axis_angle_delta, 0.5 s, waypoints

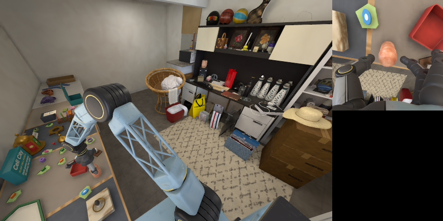R 633 410 102, 0 0 -100, 96 29 0, 70, tips 0 -48 176, 30 116 164, 0 46 178, -30 116 164. Base. Camera 16 160 894, 70 -41 -58, -50 -87 0

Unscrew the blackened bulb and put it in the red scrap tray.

position: -5.0 -0.1 4.4; rotation: -0.01 0.00 -1.00 48.2; gripper: 7.1; thumb: 0.0 0.0 0.0; index: 0.0 0.8 -0.7; middle: 0.0 0.0 0.0; ring: 0.0 0.8 -0.7
base: 0.0 0.0 0.0
